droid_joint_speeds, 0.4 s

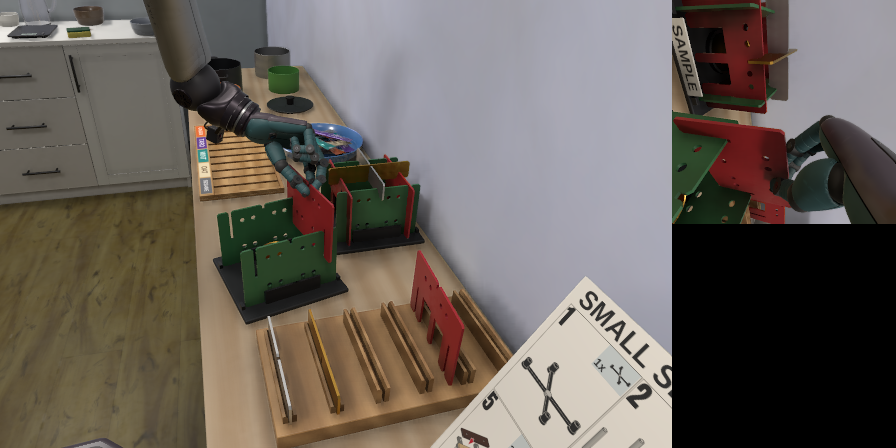R joints -19 64 9 103 64 -61 -79, 564 60 162, 18 -74 -64, 98 20 5, 0, tips 15 40 125, 25 53 126, 7 54 125, -10 43 56, -22 42 51. Torso joints 869. Camera 365 -628 553, 28 79 -54, 95 -32 3

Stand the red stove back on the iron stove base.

[0.00, 0.05, -0.01, -0.03, -0.01, 0.00, 0.02, 1.00, 0.000, 0.000, 0.000, 0.001, 0.002, 0.002, -0.001, -0.003, -0.002, 0.000, 0.000, 0.000, 0.000, 0.000, 0.000, 0.000]
